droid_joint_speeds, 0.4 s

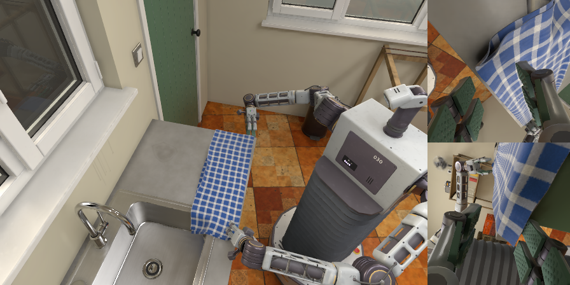R joints 122 145 -128 89 145 -98 -18, 200 -568 917, 54 83 -10, -7 -8 -99, 54. L joints 61 12 -60 65 95 -78 75, 616 -113 950, -22 -67 -71, 61 -66 44, 54. Torso joints 362. Camera 974 276 2090, -35 -56 -75, -85 52 1

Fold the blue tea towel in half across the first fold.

[-0.08, -0.09, -0.01, -0.10, 0.10, -0.03, -0.09, 0.52, 0.03, 0.03, 0.02, 0.05, 0.02, -0.03, 0.04, 0.52, 0.001]
